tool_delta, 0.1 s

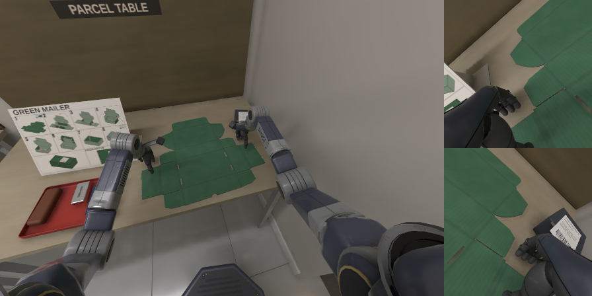R 107 594 593, 6 99 -16, -32 17 93, 62, tips 15 8 125, 21 85 125, 4 86 125, -12 86 122, -28 88 109. L -326 594 440, 6 98 -17, 33 -18 -93, 62, tips 15 -8 125, 21 -85 125, 4 -86 125, -12 -86 122, -28 -88 109. Base. Head -6 47. Camera 1447, 0 73 68, 100 0 0

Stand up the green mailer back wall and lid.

R501500506500500500501t500500500i500500499m500499500r500500500l500500500 L499500506500500500501t500500500i500500499m500501500r500500500l500500500 B500500500
